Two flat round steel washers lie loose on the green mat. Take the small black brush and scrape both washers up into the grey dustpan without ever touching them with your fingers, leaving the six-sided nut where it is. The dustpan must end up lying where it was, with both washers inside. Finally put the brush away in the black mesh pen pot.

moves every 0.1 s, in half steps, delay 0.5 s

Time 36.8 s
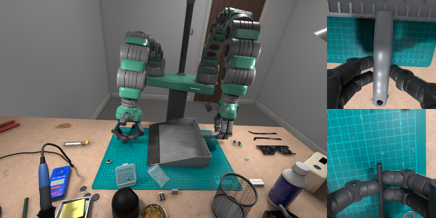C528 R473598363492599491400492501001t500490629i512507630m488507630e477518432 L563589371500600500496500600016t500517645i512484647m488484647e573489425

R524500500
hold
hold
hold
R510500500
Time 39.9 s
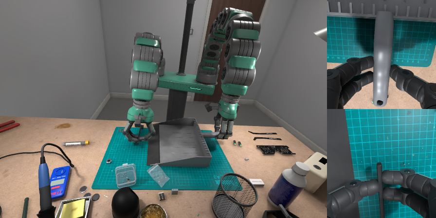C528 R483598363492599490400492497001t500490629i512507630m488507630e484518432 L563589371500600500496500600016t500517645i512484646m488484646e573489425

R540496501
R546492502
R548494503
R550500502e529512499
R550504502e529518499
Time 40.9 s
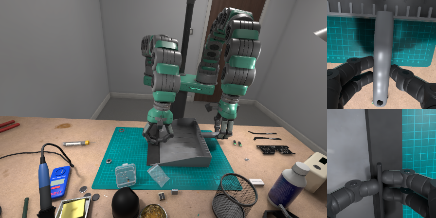C528 R501599364493599489400492497001t500490629i512507630m488507630e495518432 L563589371500600500496500600016t500517645i512484646m488484646e573489425

R438474495
R414482492
R403488490
R394494488
R393498490500502500500
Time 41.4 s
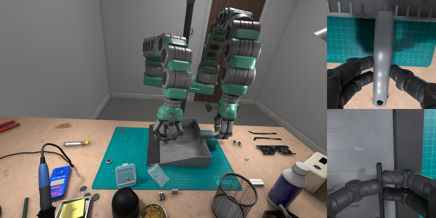C528 R509595364493599489400492497001t500490629i512507630m488507630e501519433 L563589371500600500496500600016t500517645i512484646m488484646e573489425

R395504490e431526492
R398506491
R398514491e444536490
R407526492e456544487
R431524492
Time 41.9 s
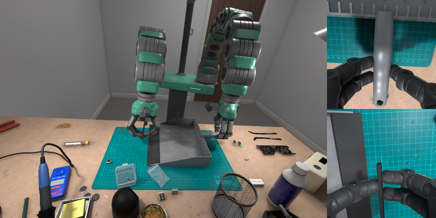C528 R484591361493599489400493497001t500490629i512507630m488507630e486516432 L563589371500600500496500600016t500517645i512484646m488484646e573489425

R453518496
R477510499
R490504500e508514497 L500500500
R499498498
hold
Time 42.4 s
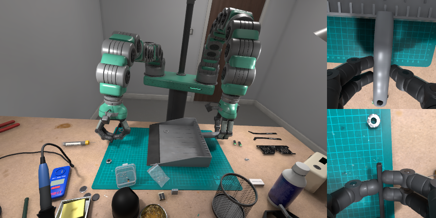C528 R458595359493599489400493498001t500490629i512507630m488507630e470525429 L563589371500600500496500600016t500517645i512484646m488484646e573489425

R502500499 L500500500
R504508499501500502500
R507520500 L500498500
R514520500
R519512499
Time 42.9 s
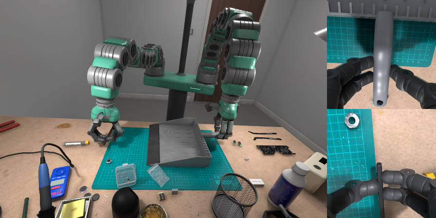C528 R453597359493599489400493498001t500490629i512507630m488507630e468532428 L563589371500600500496500600016t500517645i512484646m488484646e573489425

R534506503 L500500500
R550504502
R560500502
R562498501
R563500503
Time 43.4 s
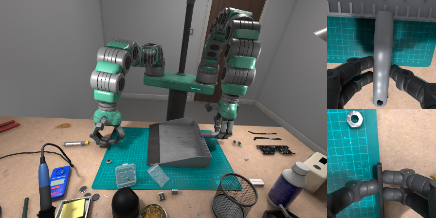C528 R456600358492599490400492498001t500490629i512507630m488507630e470531428 L563589371500600500496500600016t500517645i512484646m488484646e573489425

R563500503
R558502503
R551500503
R540500501
R529498499
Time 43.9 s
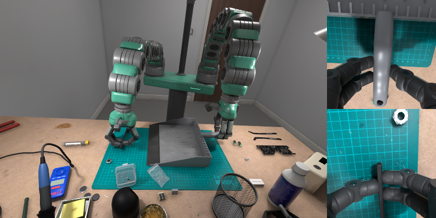C528 R470600359492599490400492498001t500490629i512507630m488507630e478524428 L563589371500600500496500600016t500517645i512484646m488484646e573489425

R516492499
R512486499
R513484501
R516482501
R518484502
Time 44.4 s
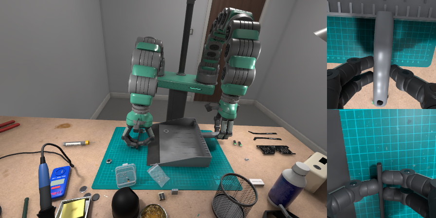C528 R482601359492599490400492498001t500490629i512507630m488507630e488521429 L563589371500600500496500600016t500517645i512484646m488484646e573489425

R520488501
R520494501
R520498501
R520498501
R517498500
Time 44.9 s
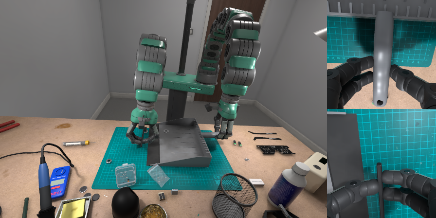C528 R487597359492599489400492498001t500490629i512507630m488507630e491520429 L563589371500600500496500600016t500517645i512484646m488484646e573489425

R502496499
R480494499
R463500499
R457508498
R464514498
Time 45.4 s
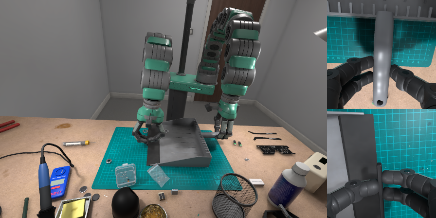C528 R492596360492599490400492498001t500490629i512507630m488507630e494519430 L563589371500600500496500600016t500517645i512484646m488484646e573489425

R474516498
R486510500
R494504502
hold
hold
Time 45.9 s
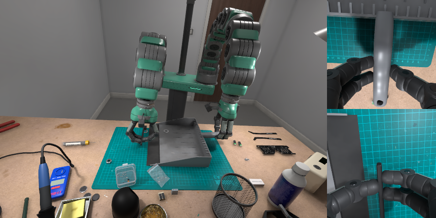C528 R486596359492599490400492498001t500490629i512507630m488507630e491519429 L563589371500600500496500600016t500517645i512484646m488484646e573489425

R493506500500498500500
R488512501
R496514501
R507510500
R513504501
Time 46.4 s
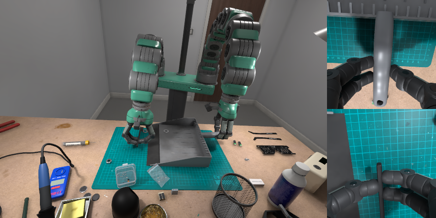C528 R483598359492599490400492498001t500490629i512507630m488507630e488520429 L563589371500600500496500600016t500517645i512484646m488484646e573489425

R514498500
R513492498
R512488499t500516489i500486490
R513482501
R517482500
